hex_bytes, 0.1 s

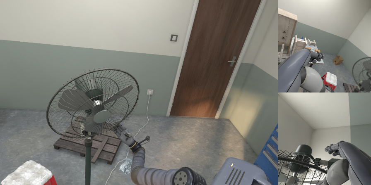R -5 852 1015, -52 -79 -34, -55 1 83, 96, tips 15 -11 123, 21 104 125, 4 105 125, -12 105 121, -28 103 103. L -43 435 155, -12 43 90, 99 8 9, 96, tips 15 12 123, 21 -106 124, 4 -106 125, -13 -107 122, -28 -104 102. Camera 1864, 7 49 87, 99 -13 0

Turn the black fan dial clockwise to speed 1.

7007EC7D47928B2883000800800800800800800800800800800800800800800800800800800800800800000800800800800800800800800800800800800800800800
